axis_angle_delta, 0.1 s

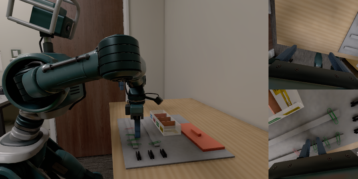R 370 -139 22, 0 -1 -100, -19 -98 1, 22. L 344 282 146, 0 0 -100, 0 -100 0, 110. Base. Camera 258 -800 305, 15 98 -16, 99 -16 -2

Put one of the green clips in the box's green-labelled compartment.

right position: 0.0 0.0 0.0; rotation: -0.05 -1.00 -0.01 0.3
left position: 0.0 0.0 0.0
base: 0.0 0.0 0.0
